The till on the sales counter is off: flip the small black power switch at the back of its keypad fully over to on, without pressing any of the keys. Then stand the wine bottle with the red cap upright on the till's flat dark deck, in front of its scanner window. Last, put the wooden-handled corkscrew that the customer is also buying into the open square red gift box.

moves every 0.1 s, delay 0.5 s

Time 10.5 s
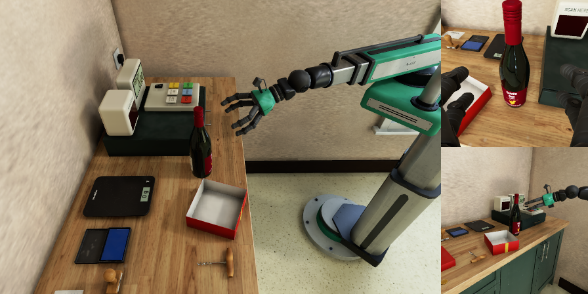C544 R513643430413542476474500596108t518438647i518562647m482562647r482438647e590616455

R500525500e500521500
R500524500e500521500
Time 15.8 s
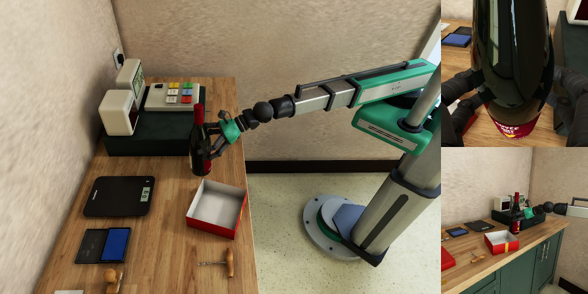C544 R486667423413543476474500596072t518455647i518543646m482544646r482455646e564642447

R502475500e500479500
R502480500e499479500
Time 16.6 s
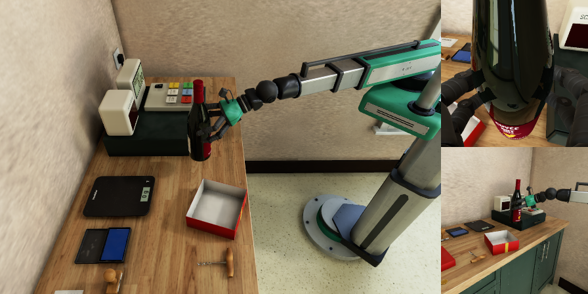C544 R487647422413542476474500596072t518455647i518543646m482544646r482455646e564621447

R496486507498500507500
R488485518498501508500
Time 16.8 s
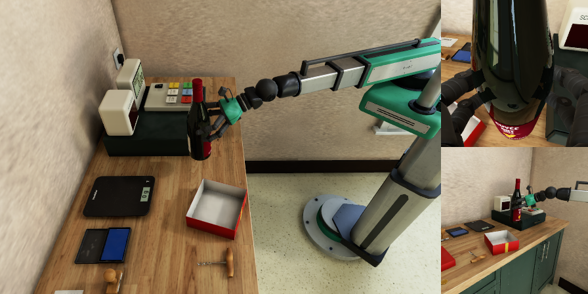C544 R487646423413543476474500596072t518455647i518543646m482544646r482455646e564620447

R478487528498502507500
R472491534499503504500
R471495537500503502500
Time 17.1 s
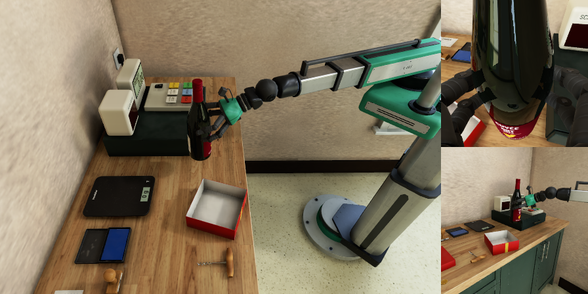C544 R487647423413543476474500596072t518455647i518543646m482544646r482455646e564620447

R471498538500503500500
R470498538500503500500
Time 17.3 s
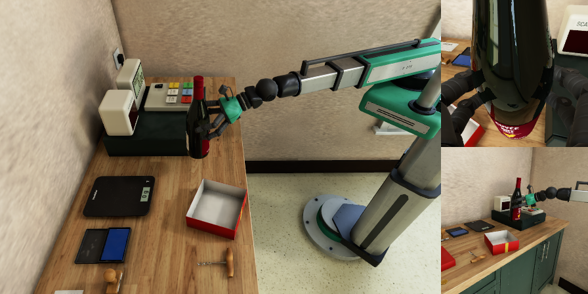C544 R485643425410537476474500596072t518455647i518543646m482544646r482455646e563620450

R471498536500503500500
R473499535500504500500
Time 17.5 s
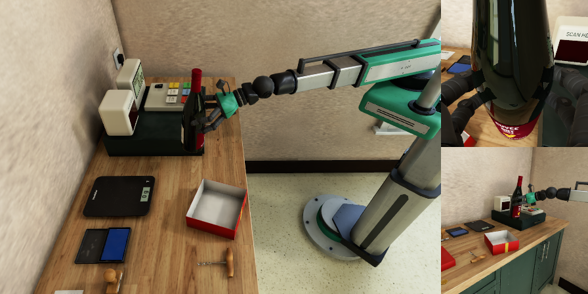C544 R481641430409533476475500597072t518455647i518543646m482544646r482455646e560621453

R477502530501503498500
R481506524501502496500
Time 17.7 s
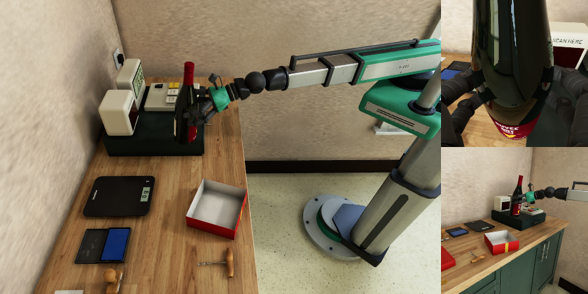C544 R474640438408532478477500597072t518455647i518543646m482544646r482455646e555620458

R488508517501502495500
R493509510501501495500
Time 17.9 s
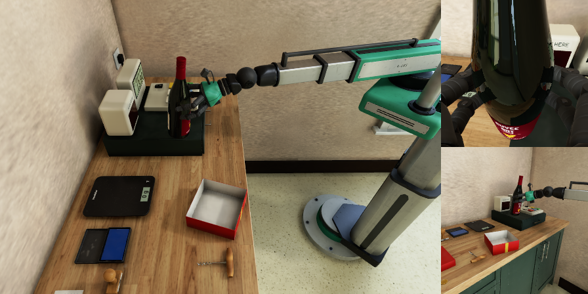C544 R467640446407532480479500598072t518455647i518543646m482544646r482455646e548620464

R498508505501501495500
R500507503500500495500
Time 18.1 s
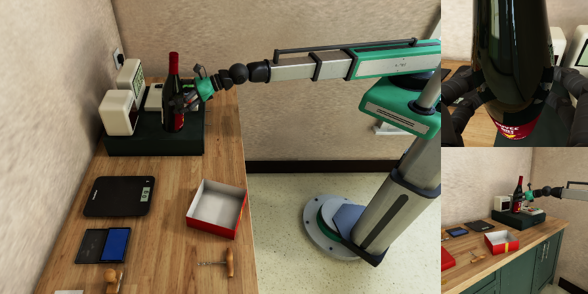C544 R460641454407532483482500598072t518455646i518543646m482544646r482455646e542620470

R502503501500500497500
hold
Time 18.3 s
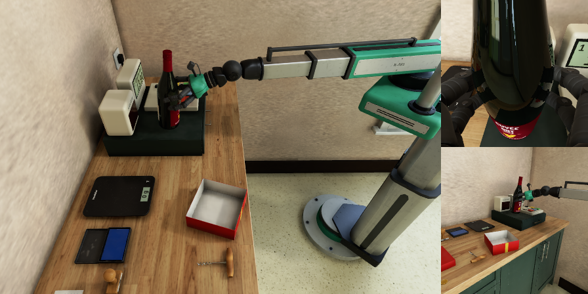C544 R455643461408536485484500599072t518455646i518543646m482544646r482455646e535620475

hold
hold
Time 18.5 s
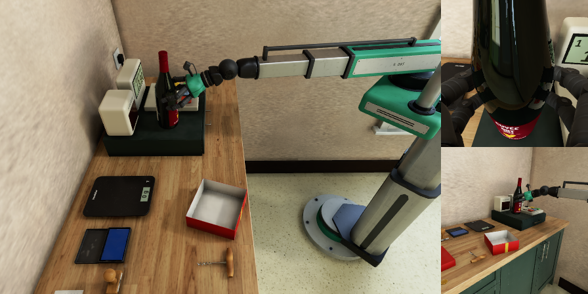C544 R453645462409539485484500599072t518455646i518543646m482544646r482455646e534620475

R501501500t500519498i500471495m500470495r500530495
Rt500507500i500490500m500490500r500511500
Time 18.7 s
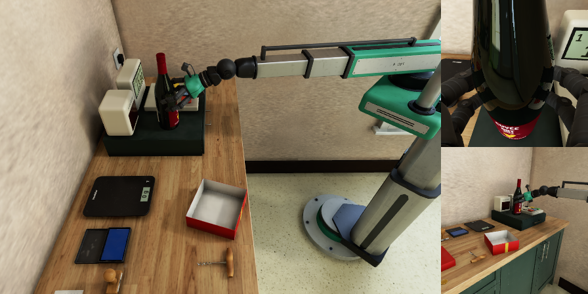C544 R453647463411542486484500599072t518455646i518543646m482544646r482455646e533620476

Rt500499500i500501500m500501500r500499500
Rt500498500i500502500m500502500r500498500
